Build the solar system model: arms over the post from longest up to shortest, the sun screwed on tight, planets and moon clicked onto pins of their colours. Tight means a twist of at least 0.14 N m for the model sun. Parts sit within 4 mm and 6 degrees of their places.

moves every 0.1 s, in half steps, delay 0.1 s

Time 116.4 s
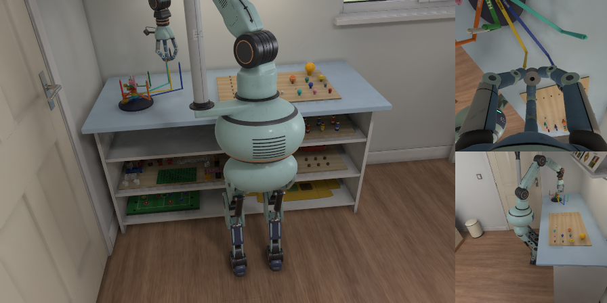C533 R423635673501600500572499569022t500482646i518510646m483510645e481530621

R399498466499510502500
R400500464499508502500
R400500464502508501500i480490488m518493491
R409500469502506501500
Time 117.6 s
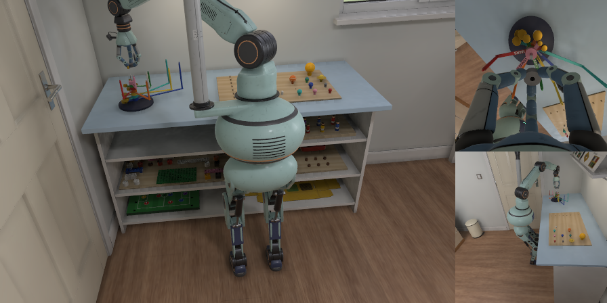C533 R385636659500600500579500562022t500483646i518510646m483510645e457548617

R486532502505500504500
R483538503504500505500
R488538503502500504500
R493534503
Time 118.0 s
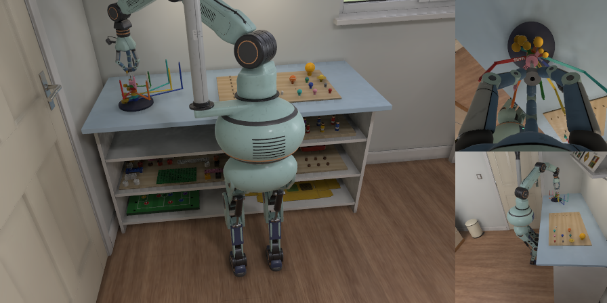C533 R383642660498600502579501562022t500483646i518510646m483510645e456551617

R497524500502500501500i479490488
R500520500
R500516500
R500510500
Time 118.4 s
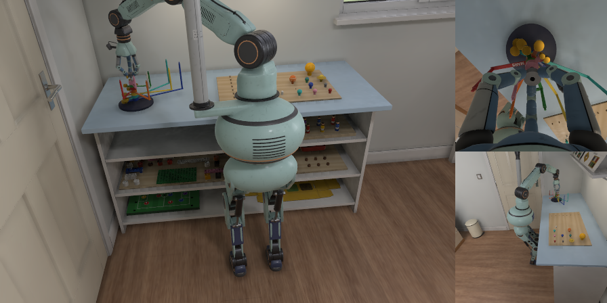C533 R382648660497600503579501562022t500483646i518510646m483510645e454553618

hold
hold
R500512500
R500522500
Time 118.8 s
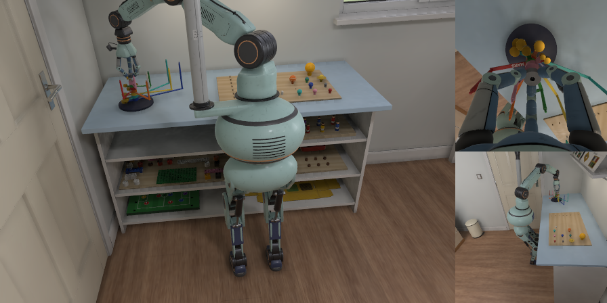C533 R382649660497600503579501562022t500483646i518510646m483510645e454554618

R500524500
R500520500t501510496i483492492m514495494
R500512500t500503499i494497498m505498499
Rt500499500i501500500m499500500
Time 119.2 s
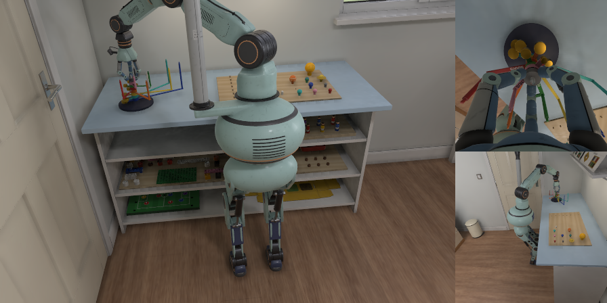C533 R382654660497600503579501562023t500482646i518511646m483511646e453556619

Rt500497500i503501500m498501500
Rt500495500i504502500m496502500
Rt500492500i505503500m494504500
Ri503502500m495502500
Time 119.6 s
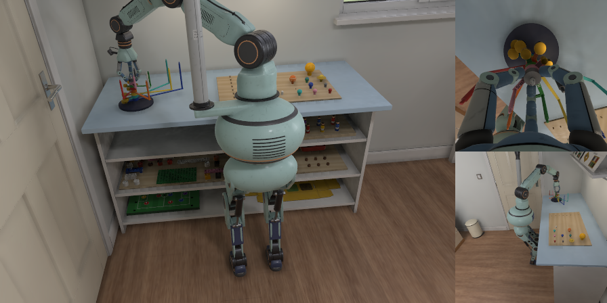C533 R382654660497600503579501562031t500478646i522512646m480512646e453556619

hold
hold
Rm500500501
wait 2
R500482500
R502460501
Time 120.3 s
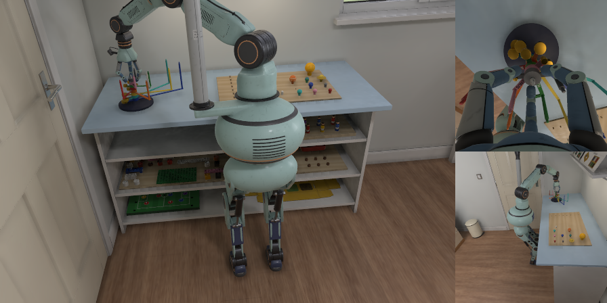C533 R382654660497600503579501562039t500473646i524513646m476514647e453556619

R506434502
R513420502t500493501i505503500m494503500
R523430506500498500500t500485501i512508500m487507500
R533452509501496498500
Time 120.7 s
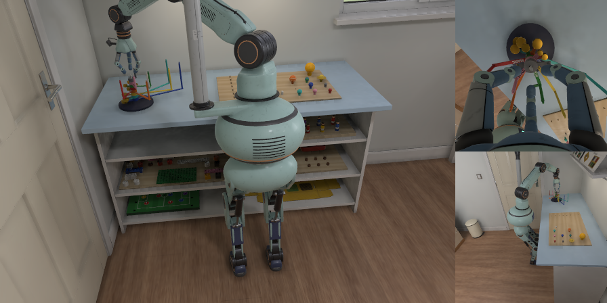C533 R383641661497600503579501562041t500471646i525514646m475514647e456550617

R551472515500486497500t500492500i508505500
R574482521500478497500
R599496530500470500500
R614510533500464500500
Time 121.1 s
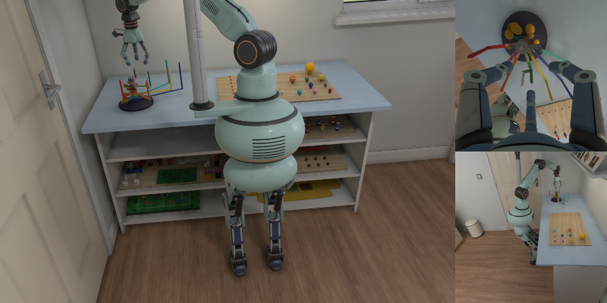C533 R394633664497600503572500569067t500458647i536521647m464520647e465540617

R622514536500460497500
R623514538501456496500
R622516536502454497500
R623516535501452498500
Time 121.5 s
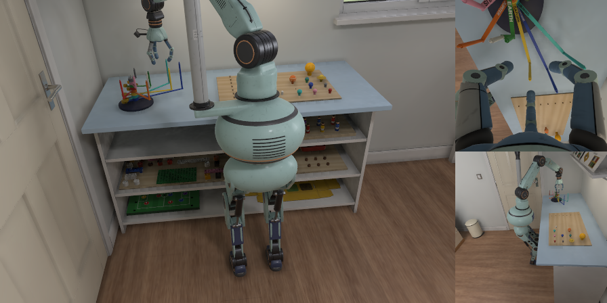C533 R420636672497600502548499587068t500458647i536521647m463521647e479530620

R625514536500448497500
R625514539501444496500
R623516538502442497500
R625516536501440498500
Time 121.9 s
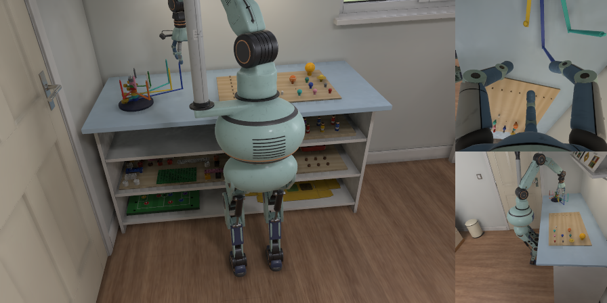C533 R447639680497600502512498599068t500458647i536521647m463521647e492525622

R625514536500440497500
R625516539501438496500
R623516538502436497500
R623514538502436497500
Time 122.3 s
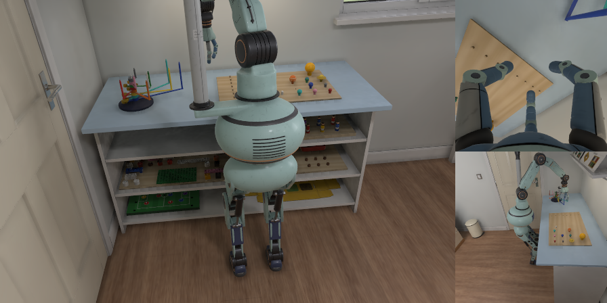C533 R475642688498600501468498595068t500458647i536521647m463521647e503524626

R625514536502436497500
R622516536501436496500
R623516538500436497500
R625516539500436497500
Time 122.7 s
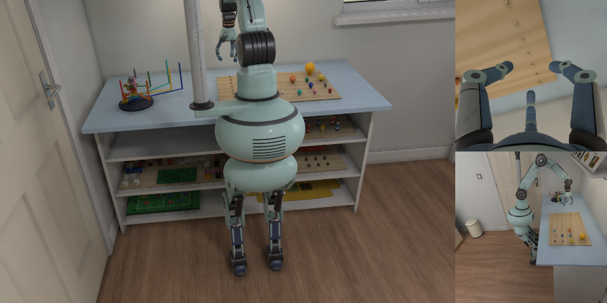C533 R502646696498600501428498569068t500458647i536521647m463521647e513525630

R625514539502438497500
R623514538502438497500
R625516536501438498500
R622516536501442498500
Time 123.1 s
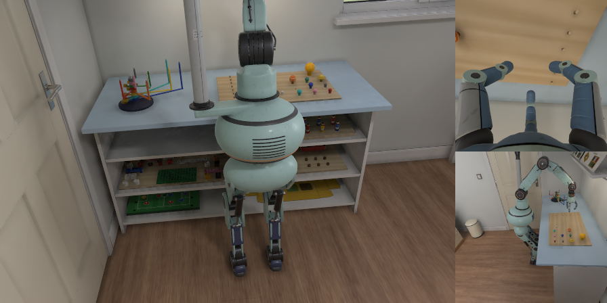C533 R529649704498600501404498529068t500458647i536521647m463521647e525530637

R623514538501444496500
R625514539501446496500
R623516538501448498500
R623516538501450498500
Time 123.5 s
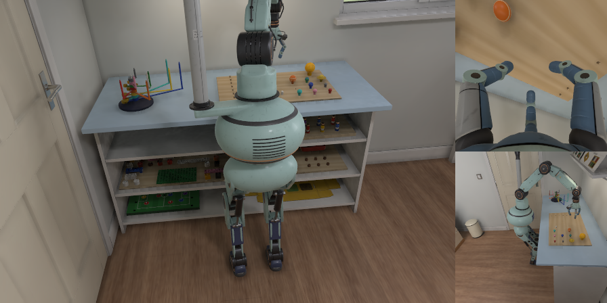C533 R556652712499600500401499487068t500458647i536521647m463521647e537539643

R623516538501454498500
R623514538501458498500
R619514537501462498500
R614514533501468498500
